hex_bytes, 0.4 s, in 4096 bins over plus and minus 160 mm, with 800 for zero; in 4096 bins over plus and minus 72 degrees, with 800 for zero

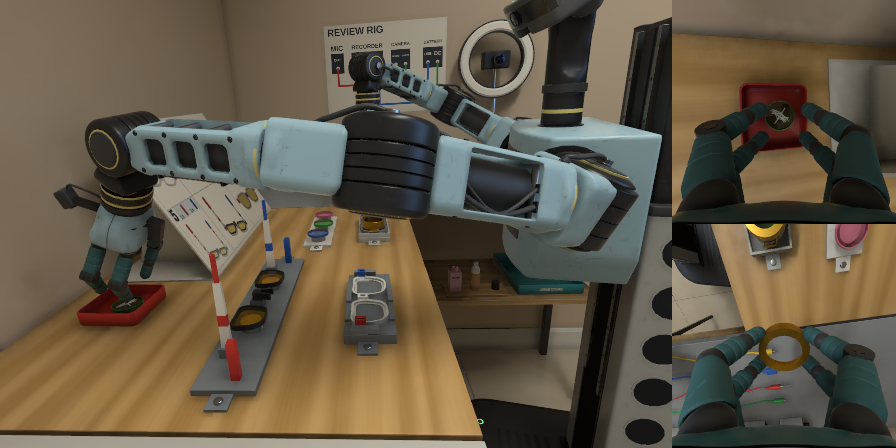R 76 164 1007, 0 100 0, -98 0 21, 37, tips 19 -26 131, 19 27 131, -19 28 131, -19 -27 131. L -326 237 525, -37 89 26, 14 -22 97, 34, tips 19 25 130, 19 -25 131, -19 -26 131, -19 26 131. Base. Camera 290, -2 31 95, 100 6 0

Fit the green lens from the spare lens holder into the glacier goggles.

800800800800800800CCF80080080080080080080080080080080080066B9843C380C7F6800ADD80080B80D800800800800800800800800800800800800
